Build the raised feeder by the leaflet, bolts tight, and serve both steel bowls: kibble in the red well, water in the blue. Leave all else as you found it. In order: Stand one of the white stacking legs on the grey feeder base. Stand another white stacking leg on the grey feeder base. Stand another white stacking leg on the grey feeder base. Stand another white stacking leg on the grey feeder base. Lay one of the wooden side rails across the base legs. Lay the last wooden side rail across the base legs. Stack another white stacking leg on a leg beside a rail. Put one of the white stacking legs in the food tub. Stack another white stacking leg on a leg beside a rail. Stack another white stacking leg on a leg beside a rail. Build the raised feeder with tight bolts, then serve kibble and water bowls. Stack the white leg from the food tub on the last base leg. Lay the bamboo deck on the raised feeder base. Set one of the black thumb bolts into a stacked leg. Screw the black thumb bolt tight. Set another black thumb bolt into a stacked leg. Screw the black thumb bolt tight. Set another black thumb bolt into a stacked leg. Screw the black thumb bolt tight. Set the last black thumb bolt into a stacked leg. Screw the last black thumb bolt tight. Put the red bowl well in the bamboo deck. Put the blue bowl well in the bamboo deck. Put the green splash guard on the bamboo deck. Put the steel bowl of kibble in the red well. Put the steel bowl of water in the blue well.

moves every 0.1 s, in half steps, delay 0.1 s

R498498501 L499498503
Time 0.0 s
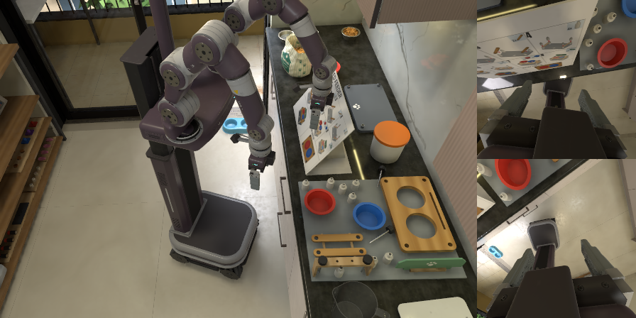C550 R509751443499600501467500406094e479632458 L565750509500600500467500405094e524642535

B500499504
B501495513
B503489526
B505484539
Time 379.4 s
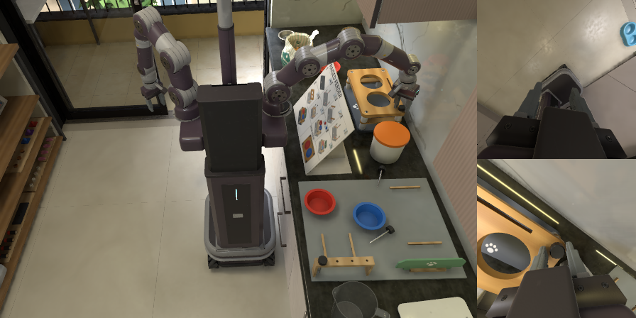C550 R667784556515599502580489441038e595699552 L391803592500600500575500566056e410682574

R497498501483394499500
R499498502483394499500
R500496500483394499500
R498498499483392499500
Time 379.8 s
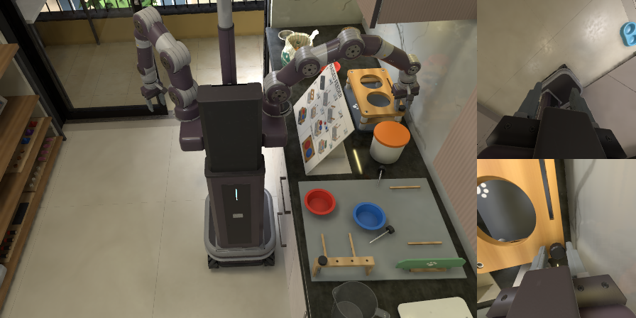C550 R667784556514599502598485516038e595699552 L391803592500600500575500566056e410682574

R498498499485400499500
R497498501490436498500
R497498501496476498500
hold
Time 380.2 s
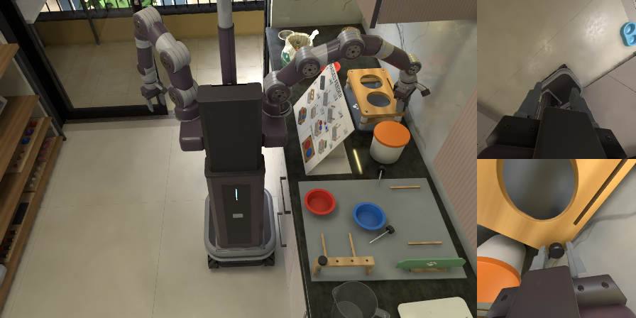C550 R667784556514599502566489574038e595699552 L391803592500600500575500566056e410682574

R498498499500502500462
hold
hold
hold
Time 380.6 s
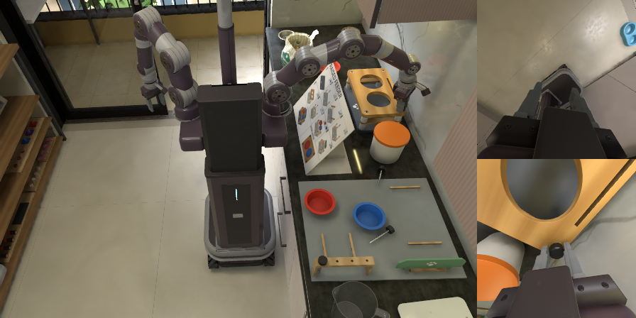C550 R667784556515599501565489575029e595699552 L391803592500600500575500566056e410682574

R498496499502506501500
R498496499506544501500
R498498499513584500500
R498498499518604500500
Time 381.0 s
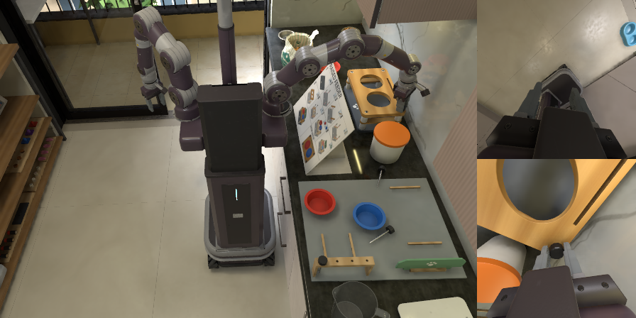C550 R667784556514599501574489566029e595699553 L391803592500600500575500566056e410682574

R498498499519606498500
R498498499519606498500
R498498499518608495500
R498498499517608497500
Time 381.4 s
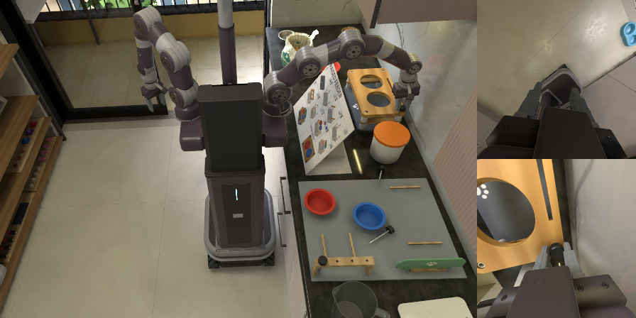C550 R667784556513599501599487494029e595700552 L391803592500600500575500566056e410682574

R496498498516608499500
R496498500518606500500
R496498500517606501500
R496498500519608502500
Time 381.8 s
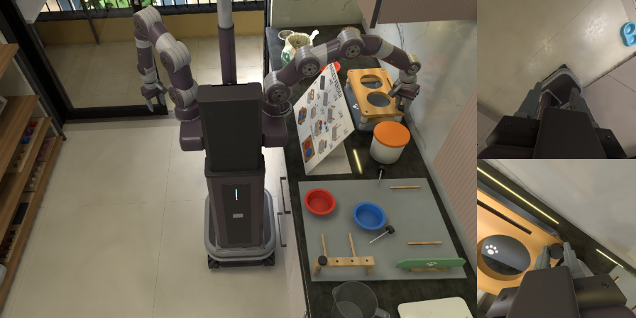C550 R667784556515599501565491425029e595699552 L391803592500600500575500566056e410682574

R496500500519608502500
R496498500519606502500
R495498502519606502500
R495498502522608501500
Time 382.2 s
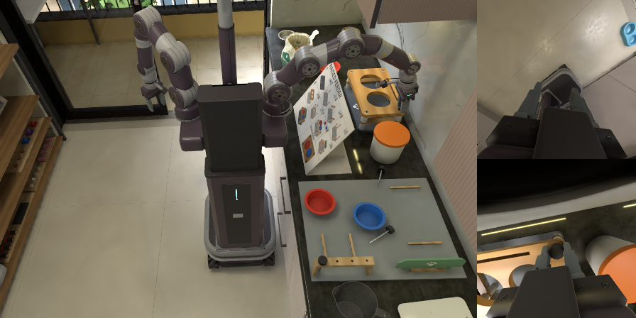C550 R667784556515599500493501400029e595699553 L391803592500600500575500566056e410682574

R495498502522604501500
R495498502518578500500
R496498503514552498500
R496498503510538498500
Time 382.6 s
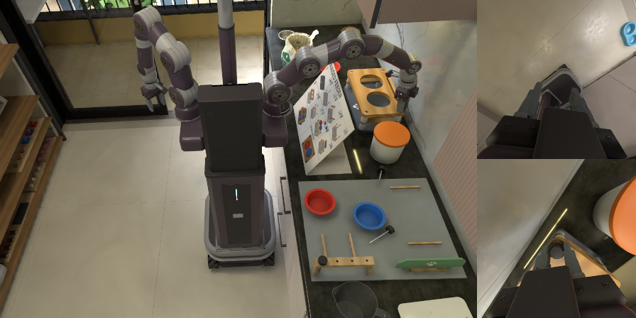C550 R667784556514599499430509429029e595699553 L391803592500600500575500566056e410682574

R496500503510534498500
R496500503510534498500
R496500503510540498500
R496500503512564497500
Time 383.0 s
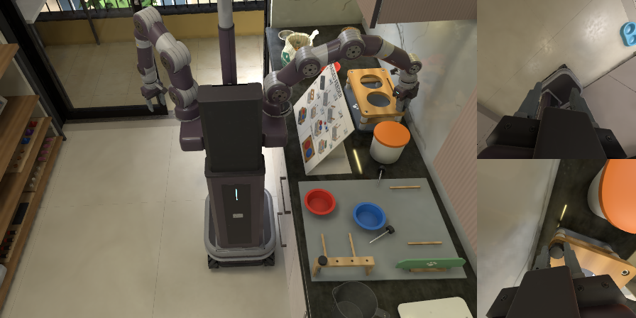C550 R667784555513599500413512451029e595700553 L391803592500600500575500566056e410682574

R496500503517590497500
R496500503520604496500
R496500503517600497500
R496500503510564498500
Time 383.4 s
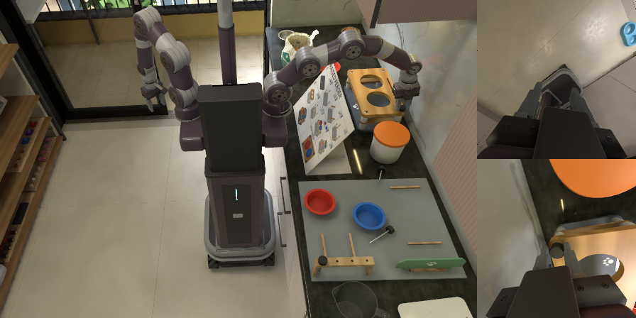C550 R667784555513599501401513510029e595700552 L391803592500600500575500566056e410682574

hold
hold
hold
R498500504501500498510
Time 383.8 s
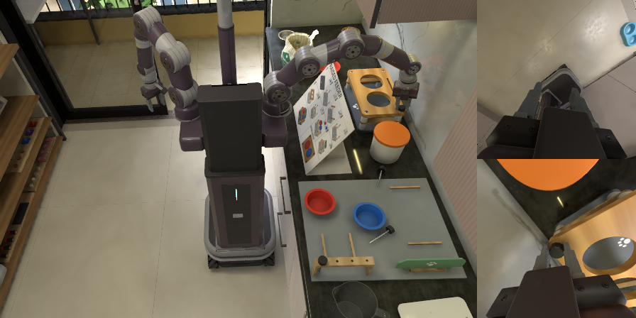C550 R667784556514599501408513537029e595699552 L391803592500600500575500566056e410682574

R498500504501500498509
R497498501
hold
R498496499497476501500
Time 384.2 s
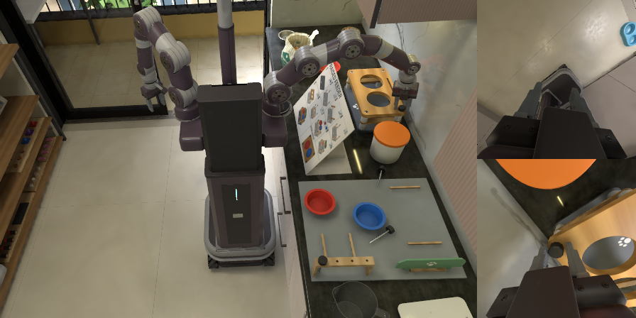C550 R667784556515599501408513538038e595699552 L391803592500600500575500566056e410682574

R498498499491434500500
R498498499485404499500
R497498501483394499500
R499498502483394499500
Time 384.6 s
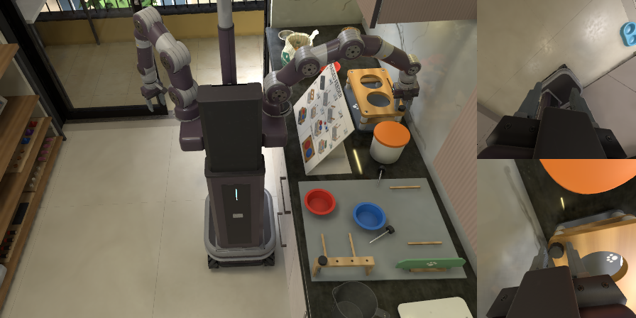C550 R667784556514599502401514497038e595699552 L391803592500600500575500566056e410682574

R498498499483394499500
R498498499483394499500
R498498499485392499500
R497498501485392499500
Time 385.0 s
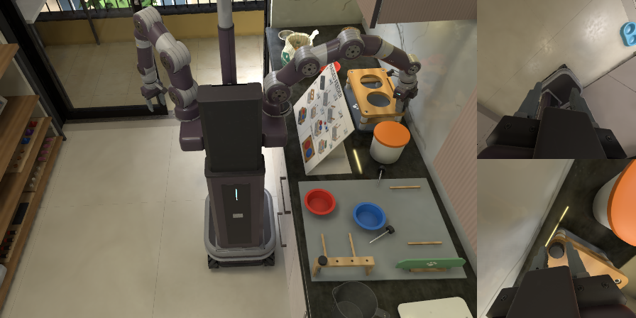C550 R667784556515599501432511427038e595699552 L391803592500600500575500566056e410682574

R498498499483394499500
R498498499483394499500
R497498501483394499500
R497498501483394499500
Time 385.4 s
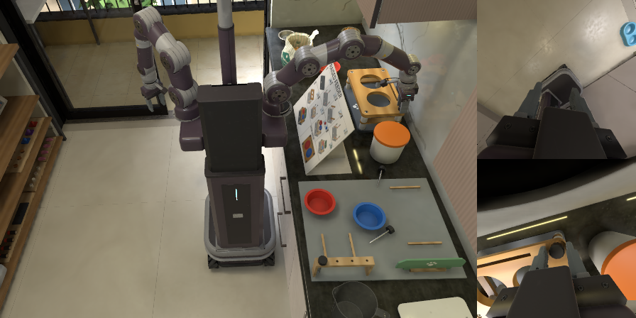C550 R667784556514599502504501400038e595700552 L391803592500600500575500566056e410682574

R497496501483394499500
R498496499483394499500
R498498499483392499500
R498498499485394499500
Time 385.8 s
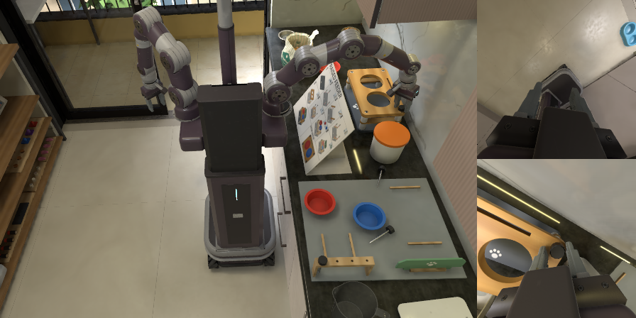C550 R667784556515599501573490433038e595699552 L391803592500600500575500566056e410682574

R498498499485394499500
R498498499483394499500
R497498501483394499500
R497498501484392497500
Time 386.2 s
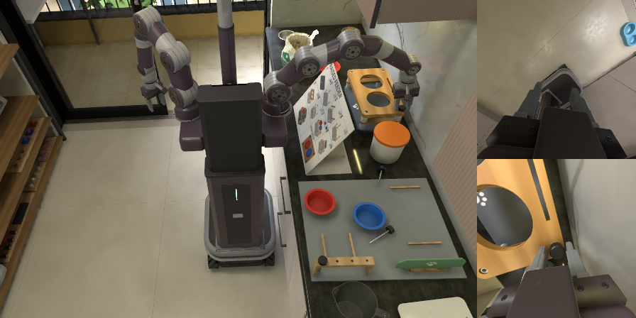C550 R667784556514599502599486505038e595700552 L391803592500600500575500566056e410682574

R498498499484392497500
R498498499487418499500
R498496499494460499500
hold
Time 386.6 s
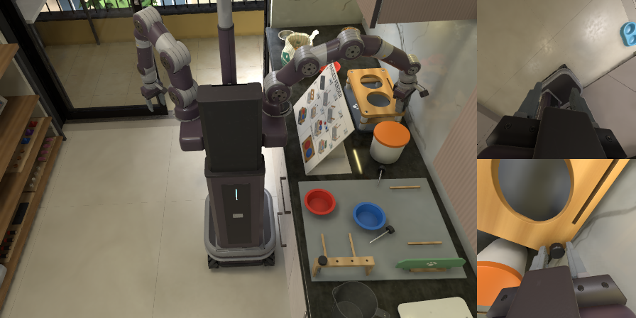C550 R667784556514599502570489571038e595700552 L391803592500600500575500566056e410682574

hold
R499498502500500500462
hold
hold
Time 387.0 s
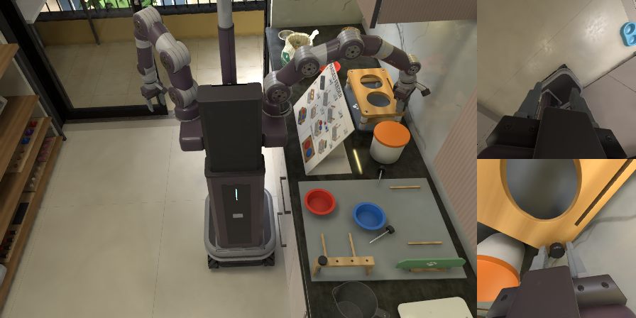C550 R667784556514599502566489574033e595700552 L391803592500600500575500566056e410682574

hold
R498498499503524499500
R498498499509566500500
R498498499515596501500
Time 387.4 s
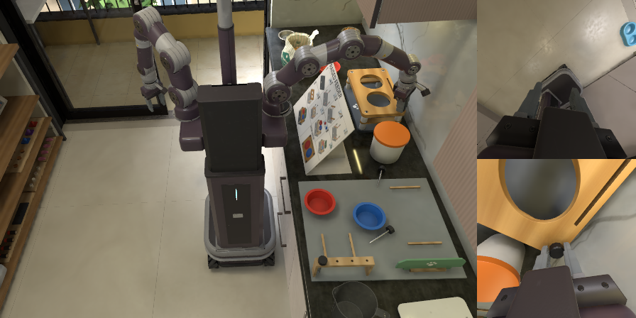C550 R667784556514599501570489570029e595699552 L391803592500600500575500566056e410682574

R497498501521606499500
R498498499520606496500
R498498499517606497500
R498498499516608499500
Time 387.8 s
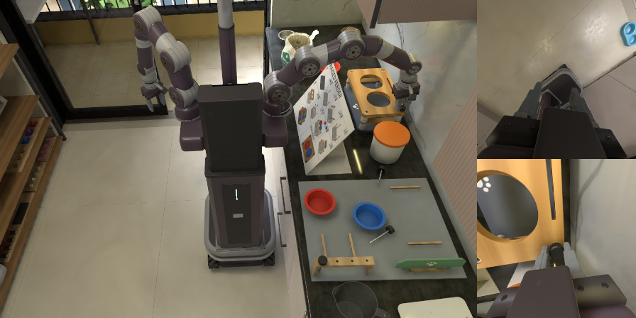C550 R667784556513599501599487503029e595700552 L391803592500600500575500566056e410682574

R497498501516608499500
R496500500517606501500
R496500500519606502500
R496500500519606502500
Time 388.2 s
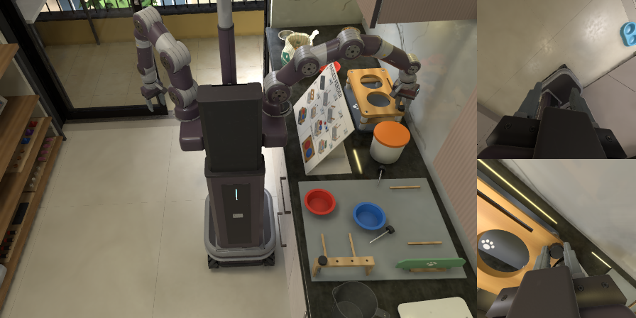C550 R667784556515599501572490431029e595699553 L391803592500600500575500566056e410682574

R496500500519608502500
R496500500519608502500
R496500500519608502500
R496500503520606500500
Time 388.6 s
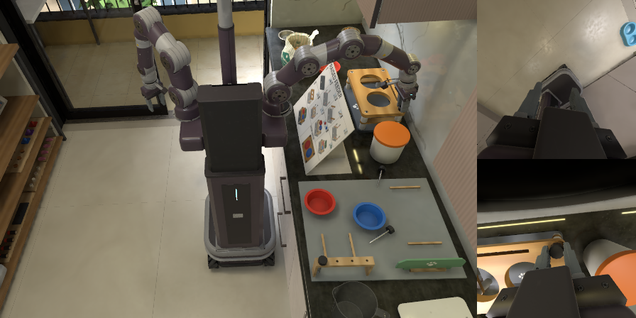C550 R667784556515599500501500400029e595699553 L391803592500600500575500566056e410682574

R496500503522606501500
R496498503522606499500
R496500503522608499500
R496500503519592498500
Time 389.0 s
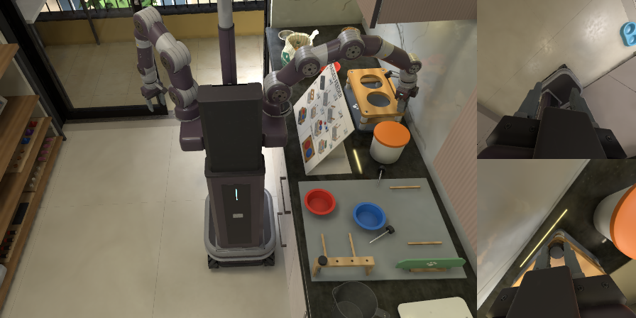C550 R667784556513599499431509428029e595700553 L391803592500600500575500566056e410682574

R496500503513564495500
R497500501509544495500
R497500501508536497500
R496500503508534497500
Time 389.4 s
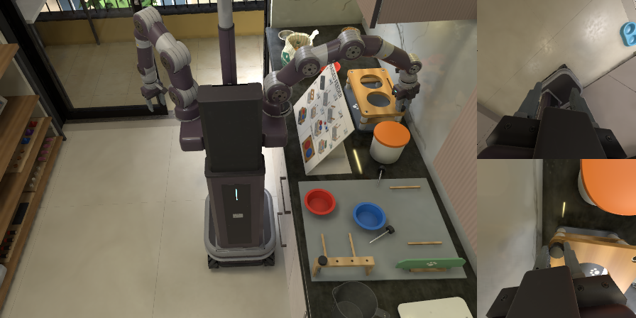C550 R667784556513599500404513474029e595700553 L391803592500600500575500566056e410682574

R496500503508534497500
R496500503510550498500
R496500503514580498500
R496500503512576499500
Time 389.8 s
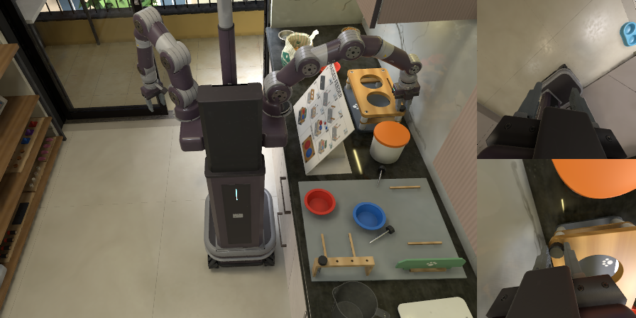C550 R667784556513599501401513504029e595700552 L391803592500600500575500566056e410682574

R497500501507540499500
hold
hold
R496500503500500500510
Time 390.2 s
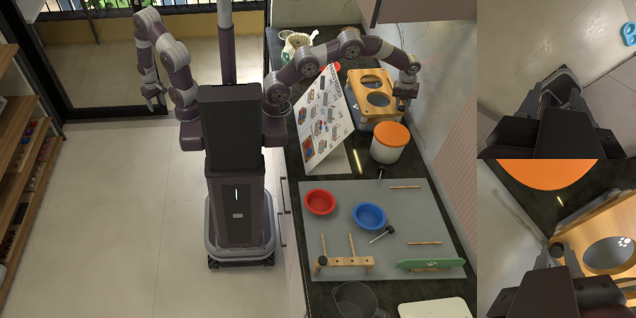C550 R667784556515599502408513538029e595700552 L391803592500600500575500566056e410682574

R496500503500500500509
hold
R500496500
R500496500500492500500
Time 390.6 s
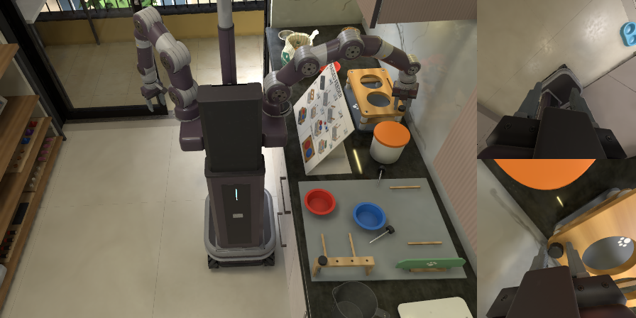C550 R667785556514599501408513538038e595700552 L391803592500600500575500566056e410682574

R498498499494456499500
R498498499487418499500
R498498499483398499500
R498496499483392499500
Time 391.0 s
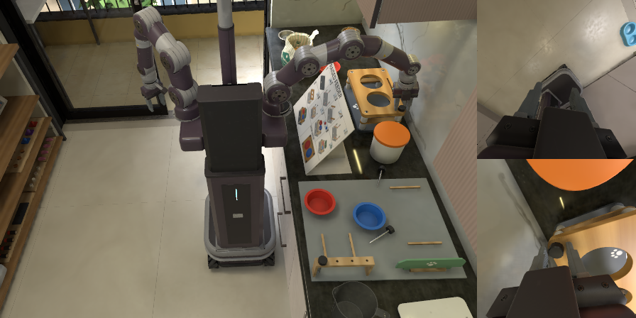C550 R667785556514599502401514508038e595700552 L391803592500600500575500566056e410682574

R497498501483392499500
R497498501485394499500
R497498501485394499500
R498498499483394499500
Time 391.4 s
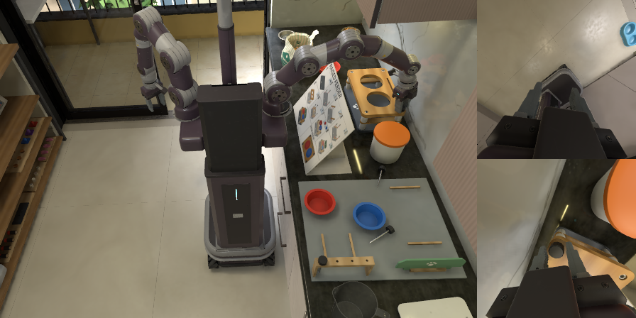C550 R667785556514599502425512435038e595700552 L391803592500600500575500566056e410682574

R498498499483394499500
R498496499483394499500
R498498499483392499500
R498498499483392499500
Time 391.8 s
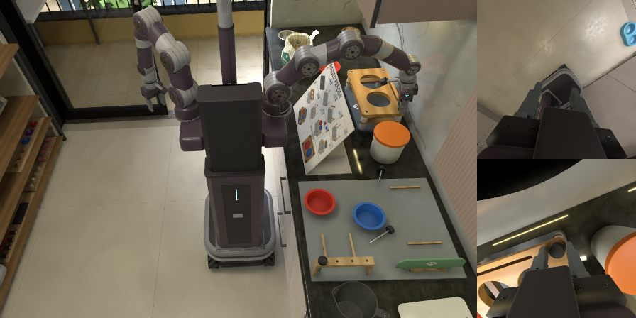C550 R667784556515599502494503400038e595700552 L391803592500600500575500566056e410682574

R497498501483394499500
R497498501483394499500
R497498501483394499500
R498498499483394499500
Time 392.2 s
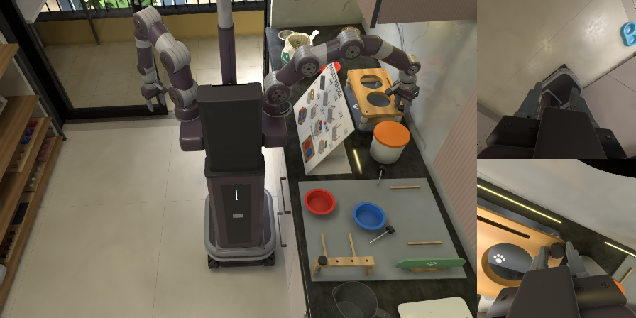C550 R667784556515599502566491426038e595700552 L391803592500600500575500566056e410682574

R498498499483392499500
R498498499483392499500
R498498499483394499500
R498498499483394499500
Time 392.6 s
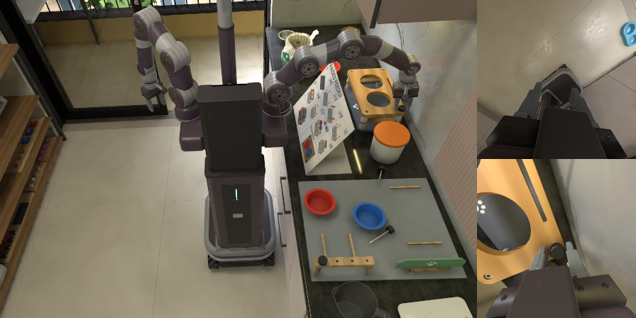C550 R667785556515599502599485496038e595700552 L391803592500600500575500566056e410682574

R497498501483394499500
R497498501485400499500
R498496499491436500500
hold
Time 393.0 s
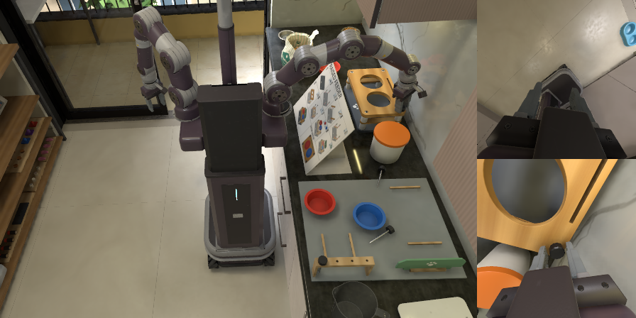C550 R667785556514599501573488567038e595700552 L391803592500600500575500566056e410682574

hold
R499498502501500498462
hold
R497498501
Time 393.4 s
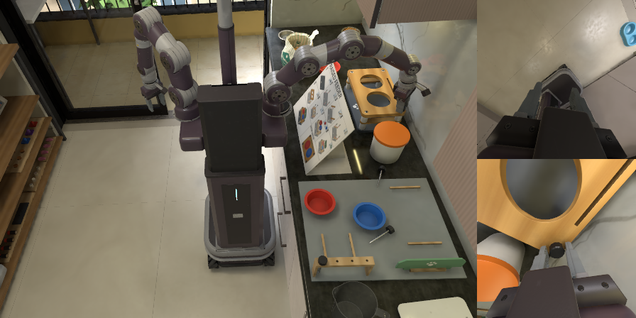C550 R667784556514599502566489574030e595700552 L391803592500600500575500566056e410682574

hold
R497498501500508500500
R497498501506544501500
R497498501513584501500
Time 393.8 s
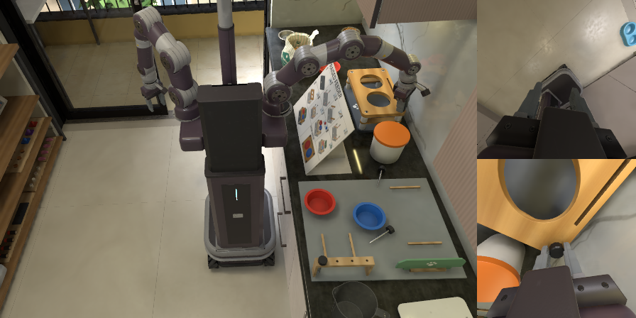C550 R667784556514599501570489571029e595700552 L391803592500600500575500566056e410682574

R497498501518604500500
R497498501519608498500
R497498501520608496500
R497498501520608496500
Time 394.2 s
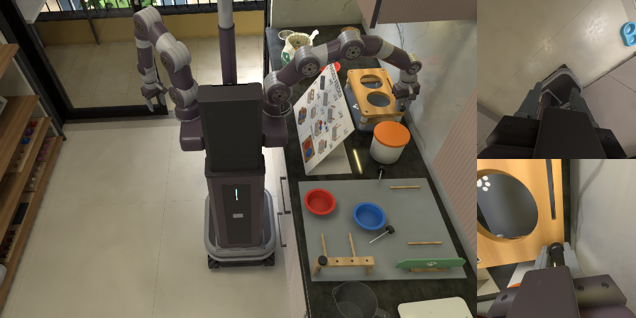C550 R667784556513599500599487503029e595700553 L391803592500600500575500566056e410682574

R497498501519608498500
R497498501518606500500
R497498501517608501500
R497498501517608501500
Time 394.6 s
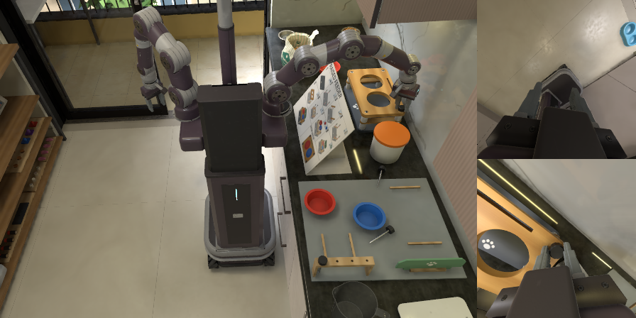C550 R667784556515599501572490431029e595700552 L391803592500600500575500566056e410682574

R496500500517606501500
R496500500519606502500
R496500500519608502500
R496500503520608500500
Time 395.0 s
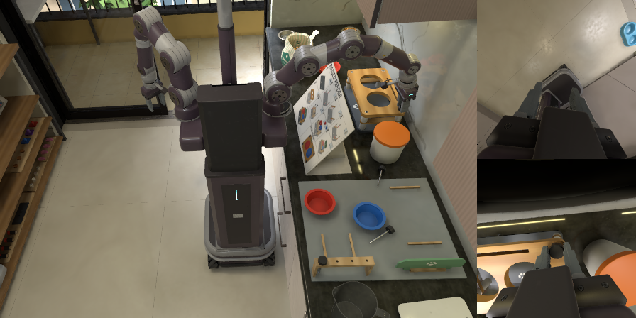C550 R667784556515599500502500400029e595700553 L391803592500600500575500566056e410682574

R496500503520606500500
R496498503522606499500
R497498501522608499500
R497498501521604499500
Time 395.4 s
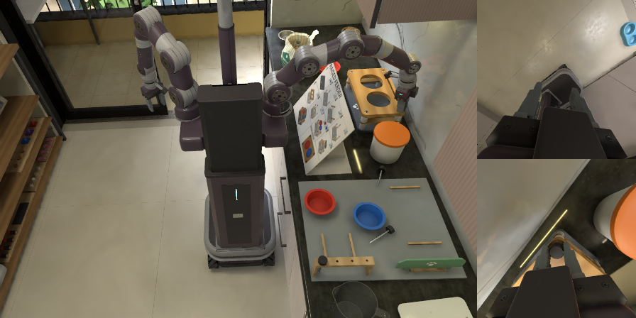C550 R667785556514599499431509429029e595700553 L391803592500600500575500566056e410682574

R497498501517578497500
R497498501513552495500
R497498501509538495500
R497498501509536495500
